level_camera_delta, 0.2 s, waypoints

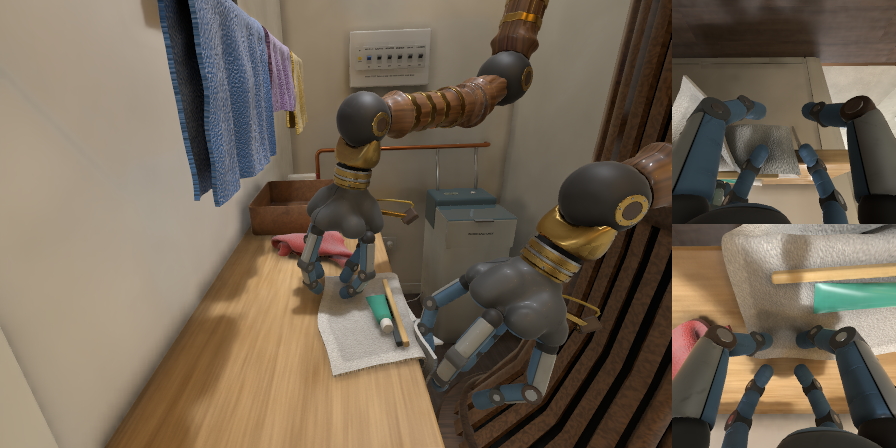R -17 317 535, -20 98 0, -70 -14 -70, 48, tips 0 -34 179, 34 0 179, 0 34 179, -35 0 179. L 154 366 366, -50 87 1, 60 35 -72, 71, tips 0 45 179, 45 0 179, 0 -45 179, -44 0 179. Base. Camera 1202, -1 36 93, 100 3 0

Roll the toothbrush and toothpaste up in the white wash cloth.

R500502500500500500502t500499501i501500500m500500500r500500500 L500500500500500500501t500500500i500500500m500500500r500500500 B500500500
